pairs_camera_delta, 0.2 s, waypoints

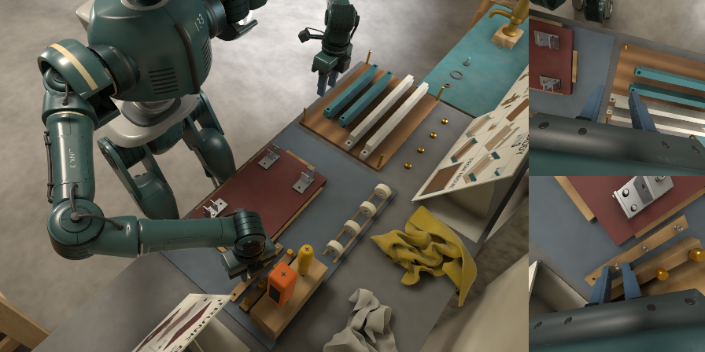R -36 228 965, -2 59 81, 89 -37 29, 18. L 170 -244 1132, -4 60 80, 65 -59 47, 40. Base. Camera 963, 2 -59 -81

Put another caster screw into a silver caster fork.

R: position x=+1 y=+6 z=+8 | L: position x=+0 y=+0 z=+0 | base forward=+0 left=+0 turn_left=+0.0
